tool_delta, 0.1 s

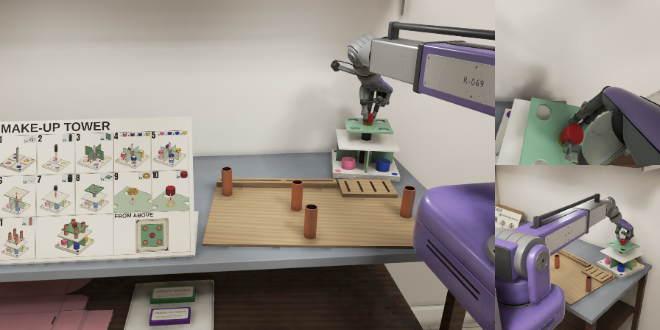R 357 366 1227, -1 100 0, 64 0 76, 22, tips 14 28 122, 24 64 123, 6 65 122, -8 28 65, -17 31 57. Base. Camera 538, 0 39 92, 100 1 0

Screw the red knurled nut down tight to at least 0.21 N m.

R499501500499499559485t502512496i499492498m500495498r500500499l501500502 B500500500
